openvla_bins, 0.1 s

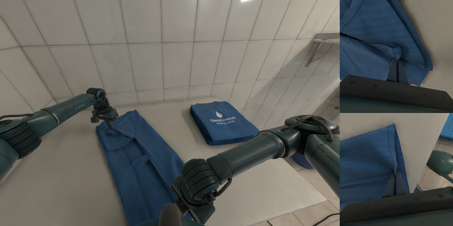R 52 297 381, -4 78 62, 61 51 -60, 3. L -327 78 682, 2 77 64, -97 -13 18, 2. Base. Head 0 36. Camera 1301, 0 -81 -59

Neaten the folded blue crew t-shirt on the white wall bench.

128 131 130 128 128 128 9 128 130 129 128 128 128 9 128 128 128 128 128
